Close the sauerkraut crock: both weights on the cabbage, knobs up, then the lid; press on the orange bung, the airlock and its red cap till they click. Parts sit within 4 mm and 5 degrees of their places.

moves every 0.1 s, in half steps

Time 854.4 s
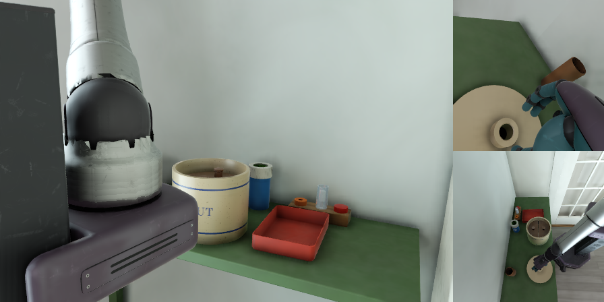C514 R426590522500600500489500599050t515514624i524579625m506579625r490540566l479540559e439469444

R497510500
hold
hold
hold
R500522497t500496500i500505500m500505500
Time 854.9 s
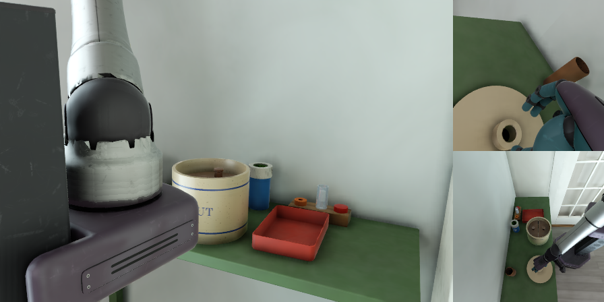C514 R425592523500600500489500599050t515514624i524579625m506579625r490540566l479540559e439469445

R500546497
R500566497t500496500
R502570499
R502560499
R500548497
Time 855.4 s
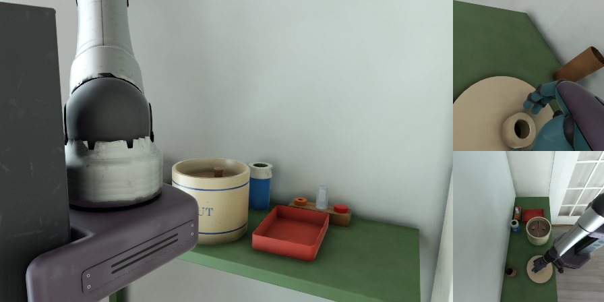C514 R425604523500600500488500599059t515510624i524584625m506584625r490540566l479540559e440476451

R500530497
hold
hold
hold
hold
Rt500513500i500488500m500488500
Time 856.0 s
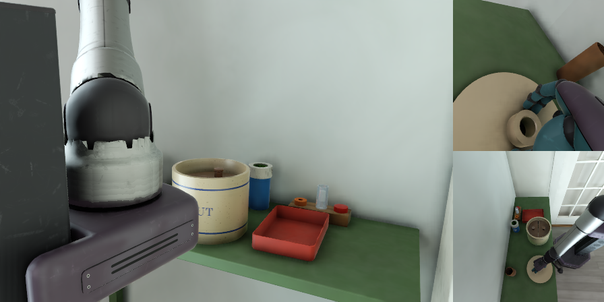C514 R425607523500600500489500599058t515510624i524583625m506584625r490540566l479540559e441479453

hold
R502500499t500512500i500488500m500488500
Rt501503499i499499499m500500499
Rt501515497i499494499m500495498r500501498l500500498
Rt502526493i498489497m500490496r500500497
R500492497t502529492i498487497m500488496l501500497
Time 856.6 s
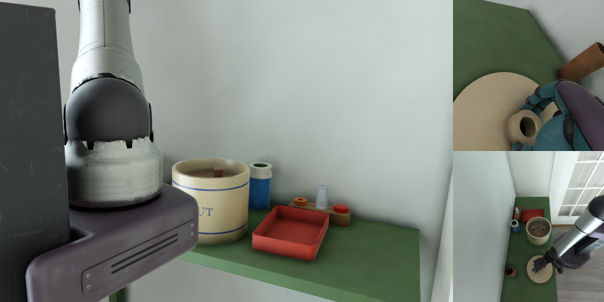C514 R425607523500600500488500599041t515519624i524575625m506575625r490540565l479540558e441479453

R502478499t503530492i498484497m499485496r500500497
R502452499r500500497l501500498
R503418497500502500500m500485496r500500497l500500498
R508390493500504500500i498484496r500500497l500500498
R512366492500506500500
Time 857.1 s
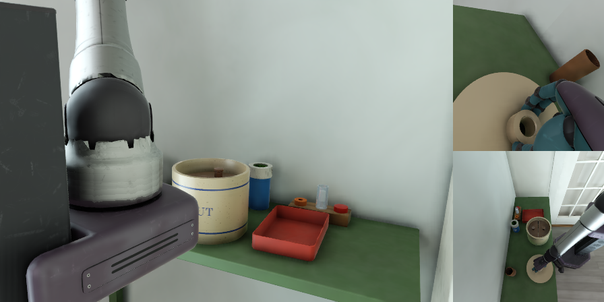C514 R425597523500600500489500599040t515520624i524574626m506574625r491540560l479540554e440472447

R521356487500506500500t502530491r500501497l500501498
R531354484500506500500
R547360478500506500500
R562370473500506500500r499501499l500501499
R581384465500506500500
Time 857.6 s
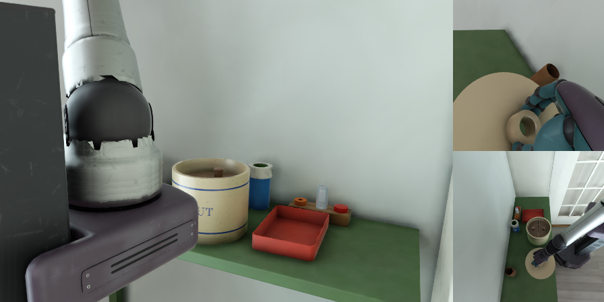C514 R432570520500600500493500600040t515520624i524574625m506574625r490541557l479541552e440456430

R597402456
R612428449500504500500r500501499l500501499
R623452444500506500500
R629474441500506500500
R632490442500506500500
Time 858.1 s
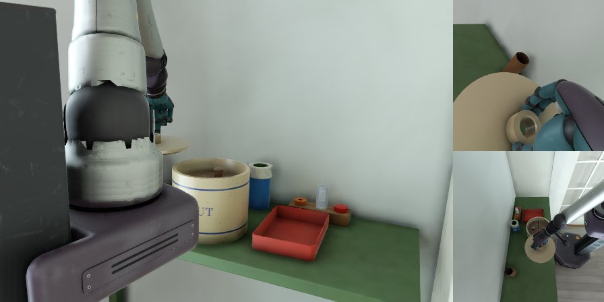C514 R454556511500600500497500600040t515520624i524574625m506574625r490542556l478542551e454446417

R633500440500506500500
R633506440
R631510440499504498500
R629514441500504500500e577498470
R613516447500506500500e568502475
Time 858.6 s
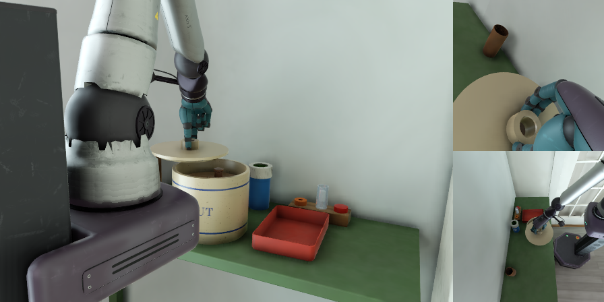C514 R477557501500600500500500600040t515520624i524574625m506574625r490542556l478542551e472444411

R588518458e559504483
R557516472e542506490
R531510484
hold
hold
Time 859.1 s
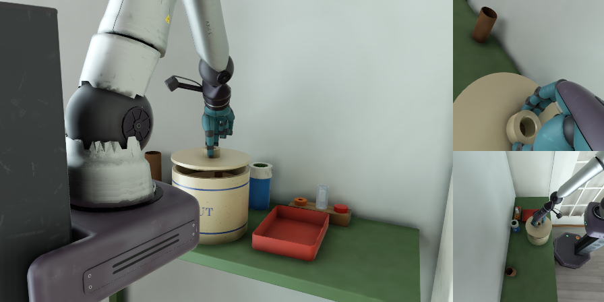C514 R492561495500600500502500600040t515520624i524574625m506574625r490542556l478542551e481445409

hold
hold
R500504497
R499508496500500497500
R499518496
R499524496
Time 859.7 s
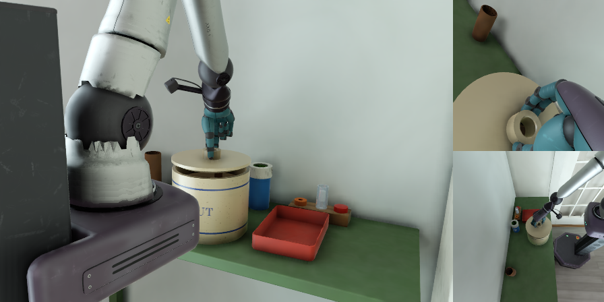C514 R492562495501600500502500600040t515520624i524574625m506574625r490542556l478542551e482445410

R502528496
R502528496
hold
R499510496
hold
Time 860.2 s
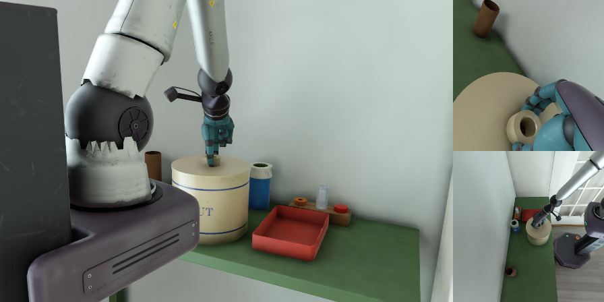C514 R492566495501600500502500600039t514520624i524574625m506574625r490542556l478542551e487447412

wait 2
R500508497t501516497i499492499m500493498
R500506497t500501500i500500501m500499500
Rt500498500i500502500m500502500
R499504496t500496500i500504500m500504500
R499500496t500492500i500508499m500509500r500499502l500499501
R499494496t501492500r500498506l501498504
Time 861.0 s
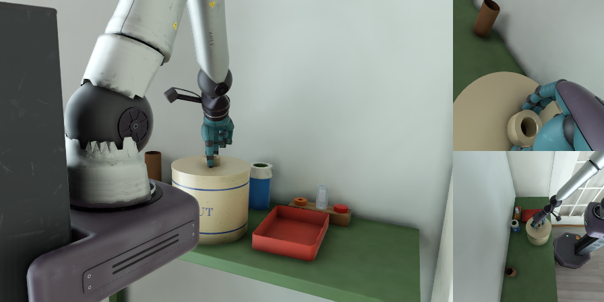C514 R492567495501600500502500600053t514513625i524580625m506581625r490541557l478542551e487448412

R502476496t501496500i500503500m500503500r500499505l500499503
R503458497t501500500l501498505
R520444504500498500500t500502500r500500502l500500503
R541442514500494500500r500500502l500500503
R576460530500490500500r500500502l500500502
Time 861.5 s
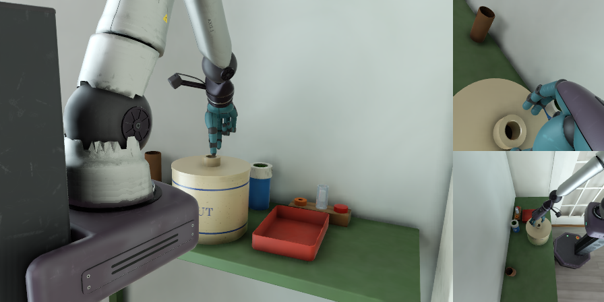C514 R495558497501600500501500600055t515512625i524582626m506582625r490541563l478540557e481445409

R606484543500488500500r500500502
R625510550500486500500r500500502e572540549
R634528554501486502500r500500502l500500501e584554557
R634538554501486502500r500500502e589564560
R632544555501486502500l500499501
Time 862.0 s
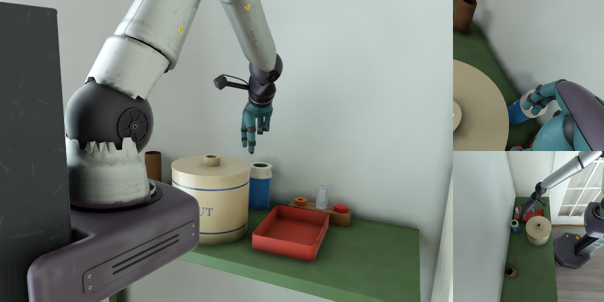C514 R520560508500600500491500600055t515512625i524582626m506582625r490540566l478540559e493452418

R631550554500486500500
R629554552500486500500
R627562552502486499500l501500500
R623566550503486500500
R613576545503486500500
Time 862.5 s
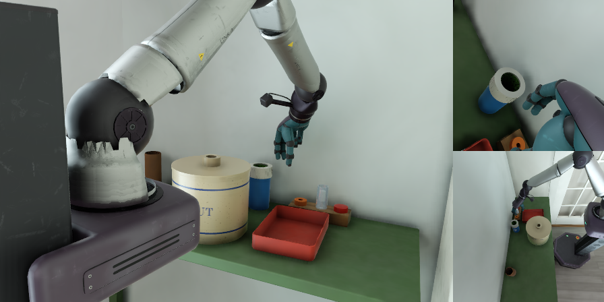C514 R545572519500600500481500598055t515512625i524582626m506582625r490540566l479539559e511471430

R601582540502488499500
R573580529502490499500
R544568517502492499500
R521546506
hold
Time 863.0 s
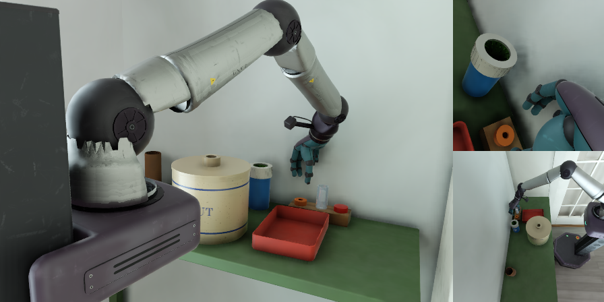C514 R557585524500600500475500597055t515512625i524582626m506582625r490540566l479539559e521490436

hold
hold
R499500498500500500500
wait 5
R499500498
hold
hold
R500516500t500503500i500498500m500498500
R500534500t501513499i499494499m500494499r500500498l500500499
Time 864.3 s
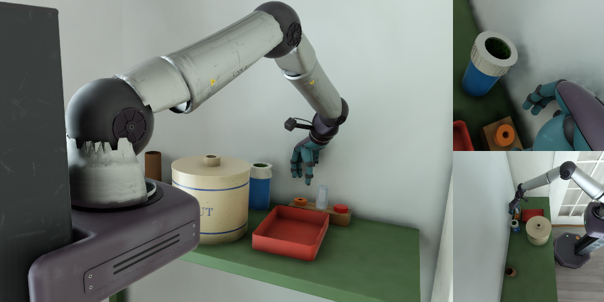C514 R557586525500600500475500597055t515512625i524582626m506582625r490540566l479539559e521492437

R500558500t500504500i499498500m500498500r499500500l500499500
R499570498t501515498i499492499m500492499r500500498l500500498
R499568498t499497500i501500500m500499500r500500501l500500501
R497556497i501500500
R499542498
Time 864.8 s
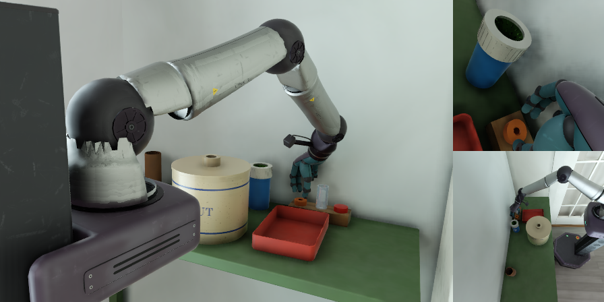C514 R557598525500600500475500597041t515520624i524576625m506576625r490540566l479539559e524499438

R499534498
R499522498
hold
hold
hold
R499504496t500506500i500494500m500495500
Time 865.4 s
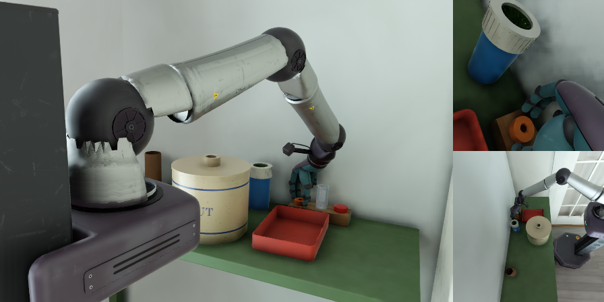C514 R557602525500600500475500597045t515517624i524577625m506577625r490540566l479539560e525502439

R499506496t500512500i500488500m500489500
Ri500488500m500489500
R500504497t500510500m500490500
Rt501511497i499496498m500497498r500500499l500500499
Rt503525491i498491496m500492495r500500497l501500497
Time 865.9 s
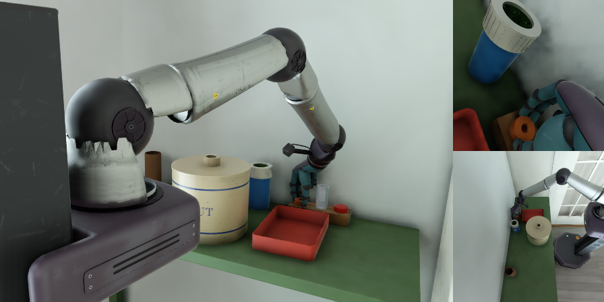C514 R557602525500600500475500597029t515524625i524567626m506568626r490540566l479539560e525502439

Rt504535485i497485494m500486493
R499500498t504533487r500500497l501501497
R499488498t503533487i497481495m499482494r500500497l501500497
R499472498
R500450497r500500497l500500498
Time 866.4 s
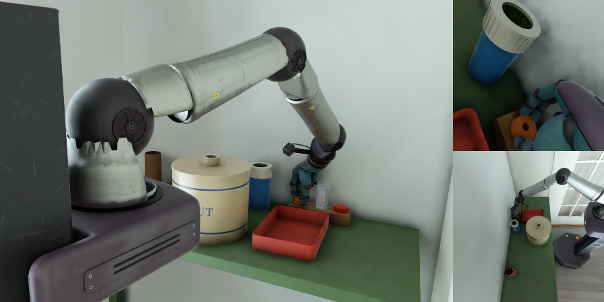C514 R557601525500600500475500597027t515527624i523568625m505569625r490540561l479539555e525502439

R497430497e482452497
R491408492500508500500i498482494r500501497l500500498
R477390488500516500500
R459382480500524500500r500501498l500501498
R438384471500526500500
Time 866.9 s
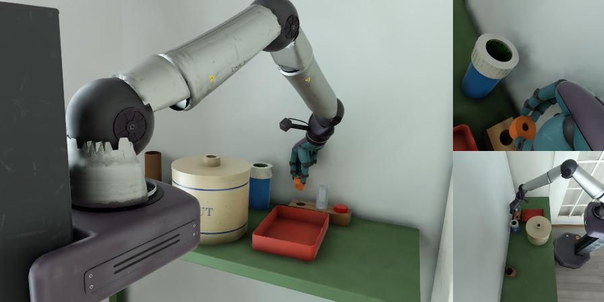C514 R554583523500600500481500598027t515526624i524568625m505569625r490541558l479540552e519486436

R420394463500528500500r499501498
R405406458500528500500
R396416453498528501500r499501499l500501499
R390426449498528501500
R386432448498526501500
